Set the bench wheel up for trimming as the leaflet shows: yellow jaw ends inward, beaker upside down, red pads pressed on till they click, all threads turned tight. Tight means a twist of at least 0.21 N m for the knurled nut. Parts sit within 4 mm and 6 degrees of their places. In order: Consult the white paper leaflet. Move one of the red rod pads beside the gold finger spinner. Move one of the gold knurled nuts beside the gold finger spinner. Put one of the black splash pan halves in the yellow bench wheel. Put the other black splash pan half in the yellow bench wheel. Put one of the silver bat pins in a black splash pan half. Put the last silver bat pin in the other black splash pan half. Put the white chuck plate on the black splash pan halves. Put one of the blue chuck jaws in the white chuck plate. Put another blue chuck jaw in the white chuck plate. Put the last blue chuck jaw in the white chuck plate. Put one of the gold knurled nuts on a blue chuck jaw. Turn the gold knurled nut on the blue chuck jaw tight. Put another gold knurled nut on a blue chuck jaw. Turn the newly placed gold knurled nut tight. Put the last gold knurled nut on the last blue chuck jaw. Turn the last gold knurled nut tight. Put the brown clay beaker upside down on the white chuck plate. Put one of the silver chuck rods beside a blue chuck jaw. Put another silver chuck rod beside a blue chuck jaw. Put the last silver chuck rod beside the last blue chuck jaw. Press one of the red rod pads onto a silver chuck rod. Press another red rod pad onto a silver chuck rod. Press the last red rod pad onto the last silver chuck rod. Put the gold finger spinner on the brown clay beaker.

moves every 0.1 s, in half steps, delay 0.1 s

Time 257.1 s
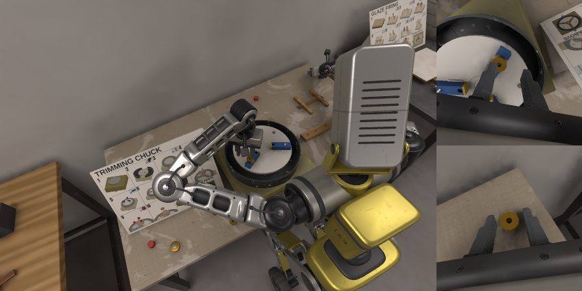C552 R609717533486564575598500519026e631663423 L497666363500600501402500518037e446636317

L408462487498442500500e491494429
L406462488498440500500e496494436
L406462488500440500500e499496448
R500500498 L406462488500442502500e504486449
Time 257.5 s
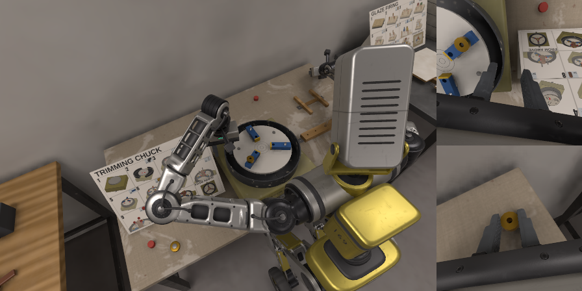C552 R609717533486564575598500519025e631663423 L478658360501600500403501475037e445635303

R485494480500486500500 L416468488500448502500e508476455
R470484453500468500500 L428472489500454502500e511470462
R460474435500456502500 L434472490500458502500e512470470
R450470420498446502500 L424468491498454502500e515466474
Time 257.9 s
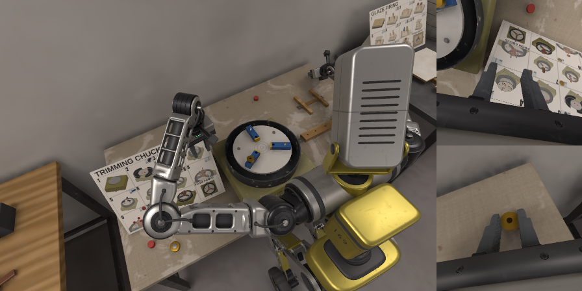C552 R604714525472564571593499537025e643659420 L461651358500600501418501443037e447629295

R440466409498438500500 L412466491498446500500e518462480
R437462401500434500500 L408462487500442500500e518460484
R437462399500434502500 L410464487500444502500e517462494
R439462397500434502500 L440476491500462502500e512474500
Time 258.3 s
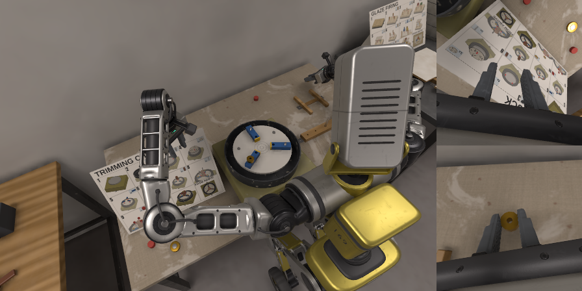C552 R591707505444565552568500574025e656658414 L442643355501600500448501415037e451621291

R441464397500432502500
R443462396500432500500 L498498502
R445462396500434500500 L500500502
R444464394500434500500
